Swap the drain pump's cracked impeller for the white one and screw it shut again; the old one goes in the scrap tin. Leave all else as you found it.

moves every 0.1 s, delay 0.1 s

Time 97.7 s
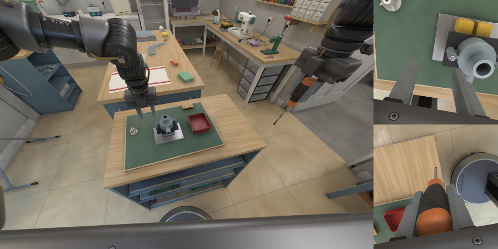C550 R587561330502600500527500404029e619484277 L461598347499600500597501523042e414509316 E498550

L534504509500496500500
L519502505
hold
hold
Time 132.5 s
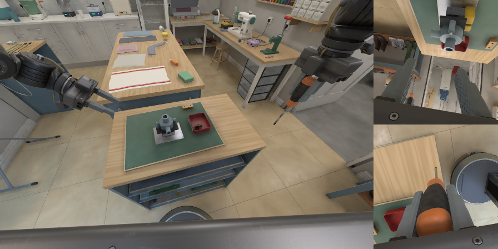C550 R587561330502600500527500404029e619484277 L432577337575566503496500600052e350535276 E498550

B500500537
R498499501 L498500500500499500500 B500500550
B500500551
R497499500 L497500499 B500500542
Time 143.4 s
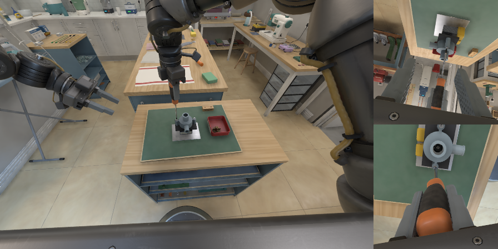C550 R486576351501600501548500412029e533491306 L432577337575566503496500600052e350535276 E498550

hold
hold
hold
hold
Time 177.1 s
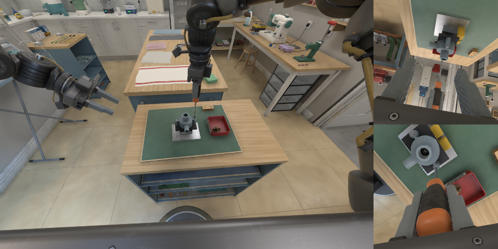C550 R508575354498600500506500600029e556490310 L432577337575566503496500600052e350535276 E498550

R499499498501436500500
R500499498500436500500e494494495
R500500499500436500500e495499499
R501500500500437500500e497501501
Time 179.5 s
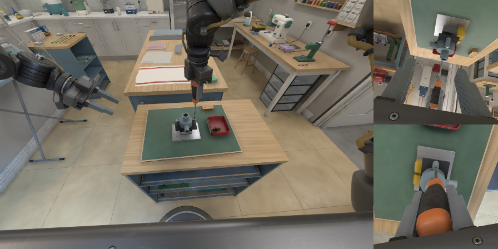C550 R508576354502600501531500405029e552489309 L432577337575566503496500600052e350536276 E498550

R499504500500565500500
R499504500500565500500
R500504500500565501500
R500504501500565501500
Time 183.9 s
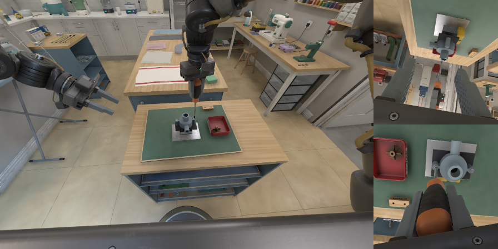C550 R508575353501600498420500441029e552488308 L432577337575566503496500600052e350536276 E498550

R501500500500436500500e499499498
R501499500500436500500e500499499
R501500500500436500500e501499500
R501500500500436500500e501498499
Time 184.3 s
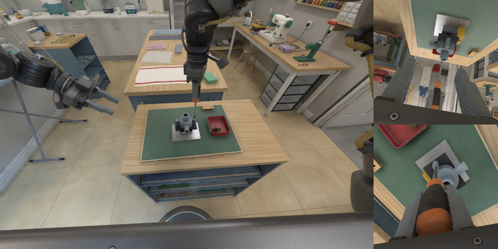C550 R508575353502600500492500400029e552488308 L432577337575566503496500600052e350535276 E498550

R501500500500440500500e502499500
R501503500500460500500
R500506500500483500500
R500506500
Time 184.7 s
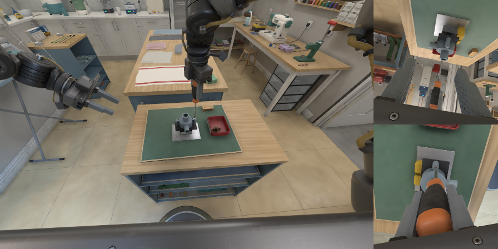C550 R508577353502600501548500412029e553488308 L432577337575566503496500600052e350536276 E498550

hold
hold
R501504500499500500500
hold
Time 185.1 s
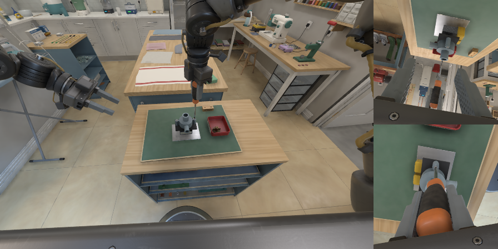C550 R508577354502600502548500412029e552488308 L432577337575566503496500600052e350536276 E498550

hold
R500504500499524500500
R499504500499548500500
R499504500499563500500
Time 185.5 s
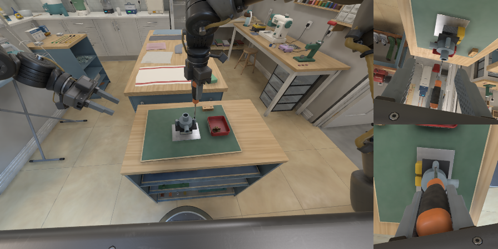C550 R508577354502600501521500402029e553489310 L432577337575566503496500600052e350536276 E498550

R499504500500565500500
R499504500500565500500
R500504500500565501500
R500504500500565501500e508512509
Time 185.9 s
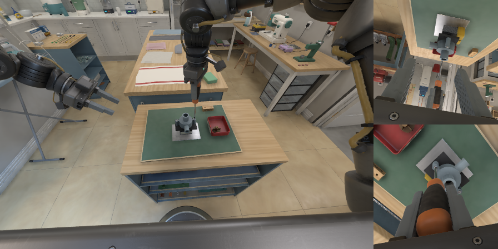C550 R508577354502600499440501420029e554495314 L432577337575566503496500600052e350536276 E498550

R500504501500566501500e507508506
R500504501500566500500e505505504
R500504501500565500500e505504503
R500504501500564500500e505503502
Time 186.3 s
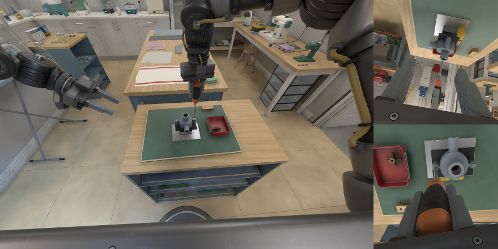C550 R508577354500600498400500495029e556497316 L432577337575566503496500600052e350536276 E498550

R500504501500565500500e505503502
R500504501500565500500e505504503
R501504501500565500500e505502502
R501504501500564500500e505503502
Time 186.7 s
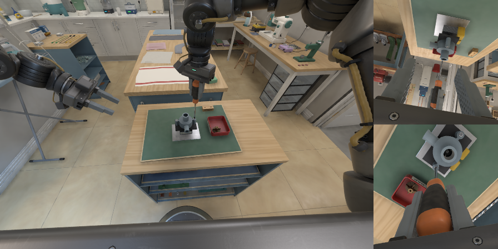C550 R508577354498600499431500573029e558497316 L432577337575566503496500600052e350536276 E498550

R501504501500564500500e504502501
R501504501500565500500e502501501
R501504501499565500500e502501501
R501504500499565500500e500500501
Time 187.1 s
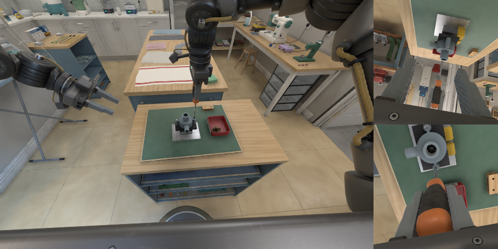C550 R508577354497600501510500599029e559497316 L432577337575566503496500600052e350535276 E498550

R501504500500565499500e500501501
R501504500500565499500e499502501
R501504501499561500500e499505503
R501504501499541500500
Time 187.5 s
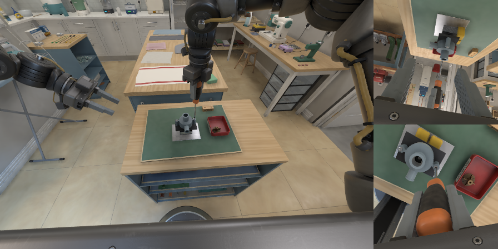C550 R508577354499600502581500558029e559497316 L432577337575566503496500600052e350536277 E498550

R500504500500519500500
hold
hold
hold
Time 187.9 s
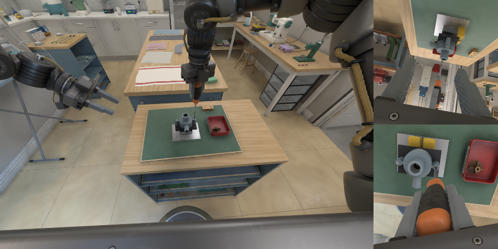C550 R508577354499600503590500544029e559497316 L432577337575566503496500600052e350536277 E498550

R500499501
R500496501499497500500
R500495501499477500500
R500497500500454500500
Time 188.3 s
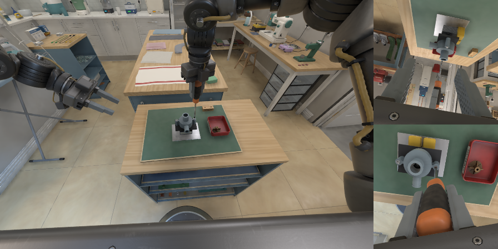C550 R508576354499600501585500553029e559497315 L432577337575566503496500600052e350535276 E498550

R499498499501440500500e497488491
R499499499501436500500
R500499499500437500500
R500500499500436500500e493488491
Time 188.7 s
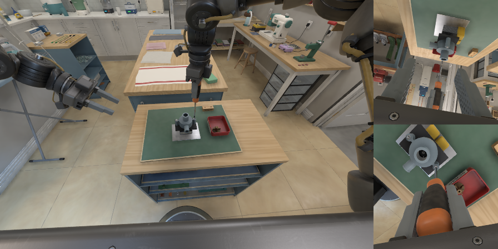C550 R507575354498600501517500599029e557492312 L432577337575566503496500600052e350535276 E498550

R500500499500436500500
R500500499500436500500
R500500499500436500500
R500499499500437500500e494496496
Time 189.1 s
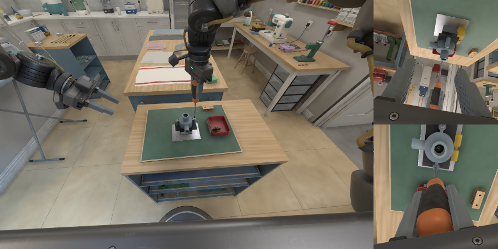C550 R507576354498600498436500577029e554488309 L432577337575566503496500600052e350535276 E498550

R500499499500437500500e497500499
R501500499500437500500e498501500
R501500500500436500500e497500499
R501500500500435500500e497500500
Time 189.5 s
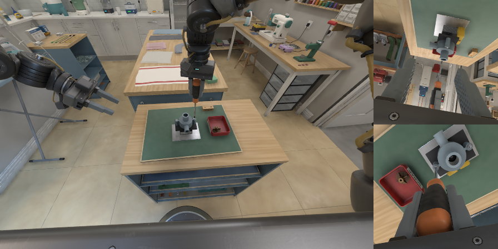C550 R508576353500600498400500502029e552488308 L432577337575566503496500600052e350535276 E498550

R500499500500436500500e499501501
R500500499500437500500
R501500500500436500500e498498497
R502500500500435500500e500499498
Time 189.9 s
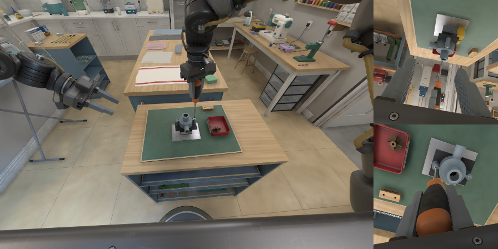C550 R508576353502600499434500425029e551488308 L432577337575566503496500600052e350536276 E498550

R501499500500436500500e502501501
R501499500500437500500e501499500
R501500500499436500500e501498499
R501500500499440500500e502500500
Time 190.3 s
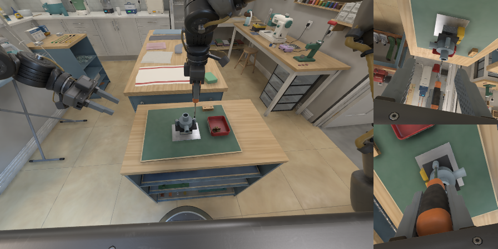C550 R508576353502600500514500401029e552487308 L432577337575566503496500600052e350535276 E498550

R500504500500460500500
R500507500500483500500
R501506500
hold
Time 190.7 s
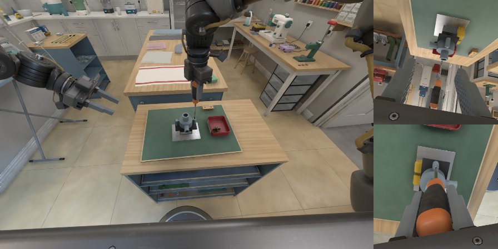C550 R508577354502600501548500412029e552488309 L432577337575566503496500600052e350535276 E498550

R500503500500500500500
hold
R500503500
R500504500499513500500
R500504499500536500500
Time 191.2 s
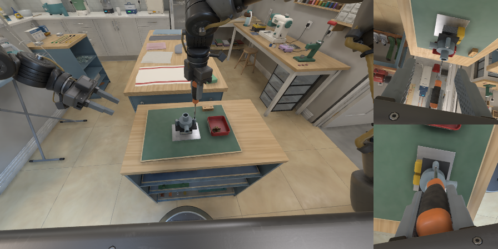C550 R508577354502600501544500410029e552488309 L432577337575566503496500600052e350536276 E498550

R500504499500555500500
R499504500500563501500
R500504501499565501500
R499504501499565501500
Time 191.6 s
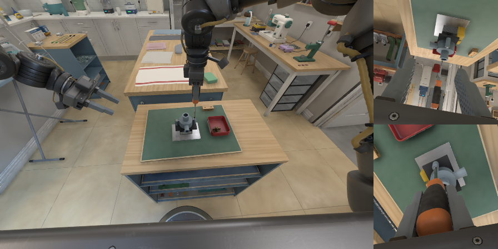C550 R508577353503600500468500405029e553493313 L432577337575566503496500600052e350535276 E498550

R499504501500565501500
R499504500500565501500e506509507
R500504501500566501500e506505504
R500504501500566501500e506503503
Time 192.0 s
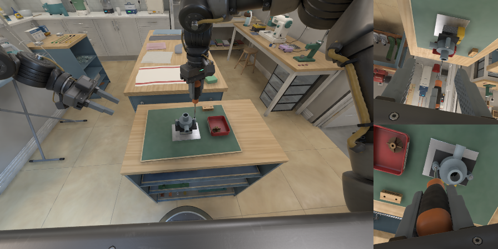C550 R508577354501600498407500463029e555496315 L432577337575566503496500600052e350536276 E498550

R500504501500565500500e505503503
R500504501500564500500e505503503
R500504501500565500500e505503503
R501504501500565500500e505503502
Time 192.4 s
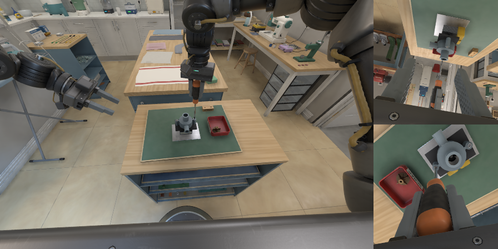C550 R508577354499600498411500547029e557497316 L432577337575566503496500600052e350536276 E498550

R501504501500565500500e505504503
R501504501500565500500e504502501
R501504501500566500500e504503502
R501504501500565500500e503502501
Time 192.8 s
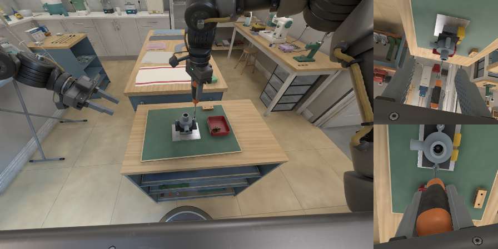C550 R508577354497600500478499597029e559497316 L432577337575566503496500600052e350536276 E498550

R501504501499566500500e501500500
R501504500499565500500e500500501
R501504500499565500500e499500500
R501504500499565500500e499503502
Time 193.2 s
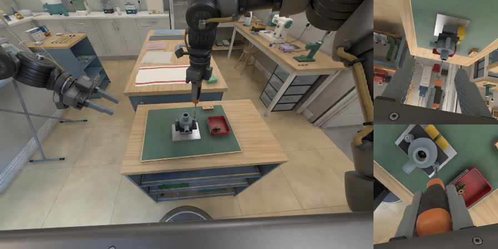C550 R508577354498600502560500580029e560497316 L432577337575566503496500600052e350536276 E498550

R500504500499552500500e498503502
R500504500499529499500
R500503500500510500500
hold
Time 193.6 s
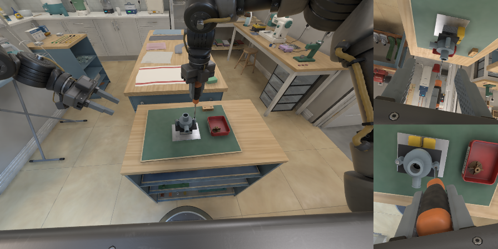C550 R508577354499600502590500544029e559497316 L432577337575566503496500600052e350536276 E498550

hold
R500499500
R500496501499497500500
R500495500499477500500
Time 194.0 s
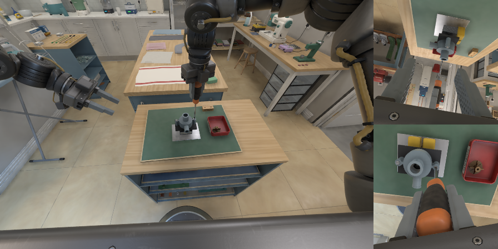C550 R508577354499600502589500545029e559497316 L432577337575566503496500600052e350536276 E498550

R499497500500454500500
R499499499501440500500e496488491
R500499499501436500500
R500499499500436500500
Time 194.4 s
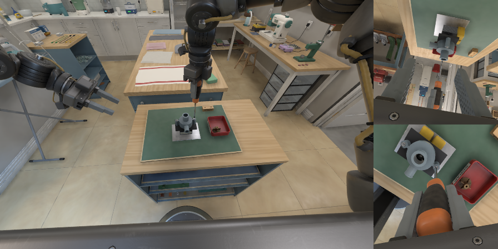C550 R508576354498600501538500593029e558493313 L432577337575566503496500600052e350535276 E498550

R500499500500437500500e492488490
R499500500500436500500
R500499499500436500500
R500500498500436500500e494495496
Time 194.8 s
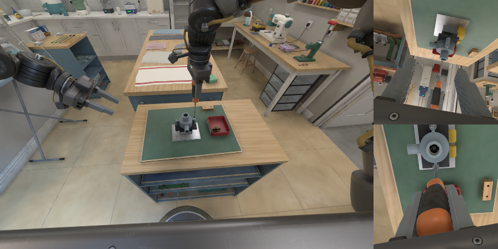C550 R507576354498600499454500589029e554488309 L432577337575566503496500600052e350535276 E498550

R500499499500436500500e496499499
R501500499500437500500e497502501
R501500500500436500500e497501500
R501500500500437500500e497500500
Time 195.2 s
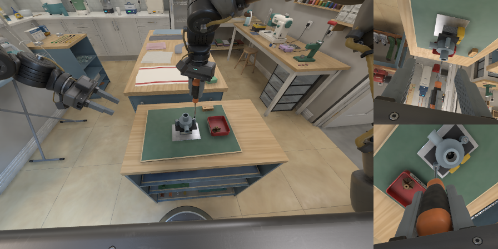C550 R507576353500600498403500523029e553488309 L432577337575566503496500600052e350535276 E498550

R500500499500437500500e496499498
R501500499500436500500e497499498
R501499499500436500500e499500499
R501499500500436500500e499499499
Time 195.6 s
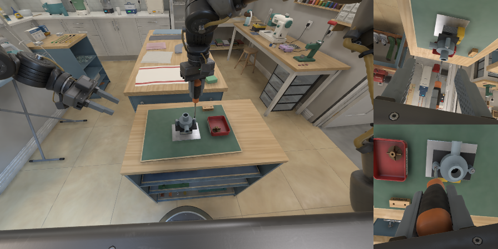C550 R508576353502600498420500441029e552488308 L432577337575566503496500600052e350535276 E498550

R501500500500437500500e500499499
R501500500500436500500e500498499
R501499500500436500500e501499500
R501499500499436500500e501499499
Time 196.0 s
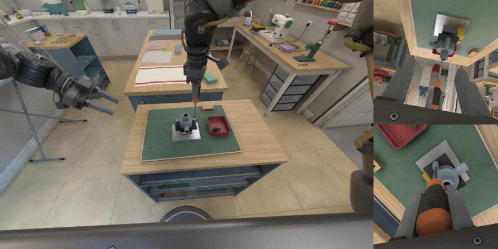C550 R508576353503600500492500400029e552488308 L432577337575566503496500600052e350536276 E498550

R501501500499440500500
R500504500500460500500e501500500
R500507500500482500500
R500506500
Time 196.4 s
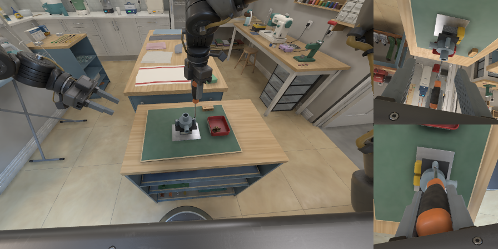C550 R508577353502600502548500412029e552488308 L432577337575566503496500600052e350535276 E498550

hold
hold
hold
R500504500499525500500
R500504500499549500500
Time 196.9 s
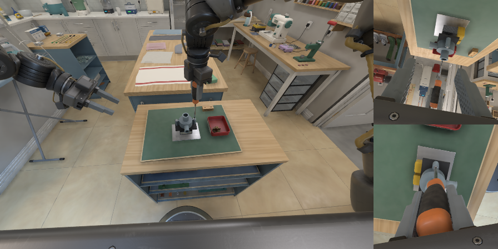C550 R508577354502600502547500412029e552488309 L432577337575566503496500600052e350536276 E498550

R499504500500563500500
R499504500500564501500
R499504500500565501500
R500504501500565501500
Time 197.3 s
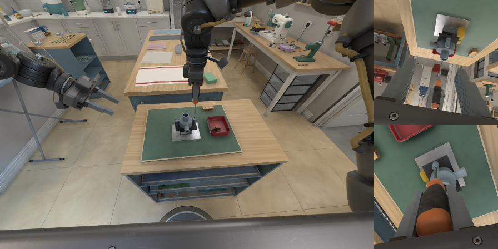C550 R508577353503600500468501405029e553493313 L432577337575566503496500600052e350536276 E498550

R500504501500565501500e507513510
R500504501500565501500e507508506
R500504501500565501500e506505504
R500504501500565500500e506504503
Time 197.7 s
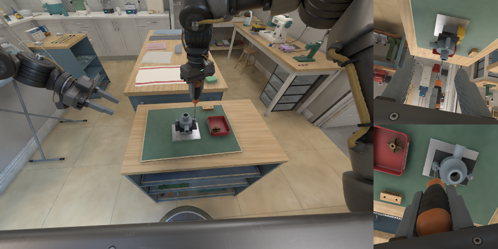C550 R508577354501600498407500463029e556496315 L432577337575566503496500600052e350535276 E498550

R500504501500565500500e505502502
R500504501500565500500e506503503
R500504501500565500500e506504503
R501504501500566500500e506503502
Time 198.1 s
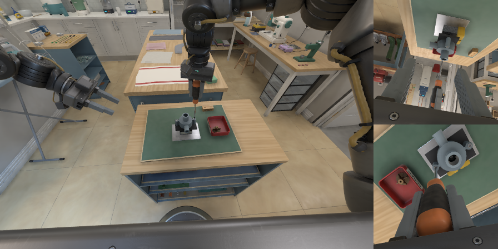C550 R507577354499600498411500546029e557497316 L432577337575566503496500600052e350536276 E498550

R501504501500565500500e505503502
R501504501500565500500e504502501
R501504501499566500500e503503502
R501504501499565500500e503501501
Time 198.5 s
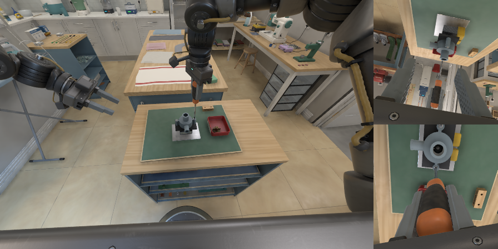C550 R508577354498600500478499598029e559497316 L432577337575566503496500600052e350536276 E498550

R501504500499565500500e501499500
R501504500500565500500e500501501
R501504500500565500500e499501500
R501504501499561500500e498504502
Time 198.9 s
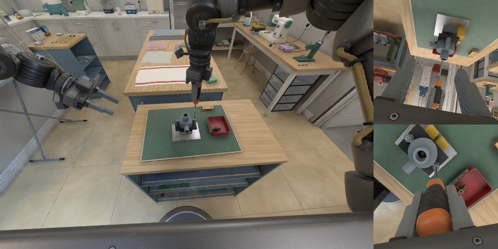C550 R508577354498600502560499580029e560497316 L432577337575566503496500600052e350536276 E498550

R500504501499541500500
R500504500499519500500
R500504500500505500500
hold
